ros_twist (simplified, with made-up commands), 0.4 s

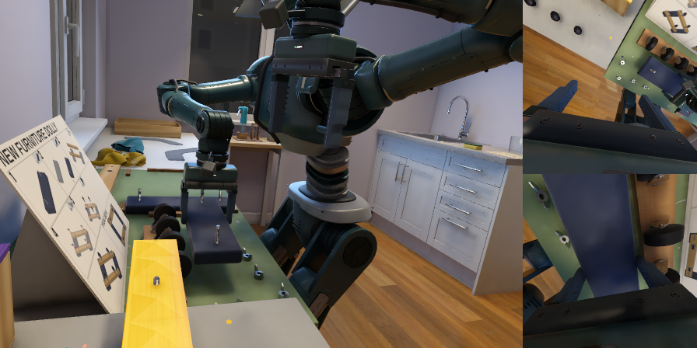R 287 117 77, 1 -1 -100, 100 -2 1, 89. L 221 412 320, 0 0 -100, 28 -96 0, 110. Base. Camera 428 864 370, -32 -92 -23, -95 30 11

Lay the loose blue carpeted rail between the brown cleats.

right_twist: {linear: {x: 0.013, y: -0.089, z: 0.213}, angular: {x: 0.00, y: 0.00, z: -0.21}}
right_gripper: {position: 0.078}
left_twist: {linear: {x: 0.000, y: 0.000, z: 0.000}, angular: {x: 0.00, y: 0.00, z: 0.00}}
left_gripper: {position: 0.110}
cmd_vel: {linear: {x: 0.000, y: 0.000}, angular: {z: 0.000}}
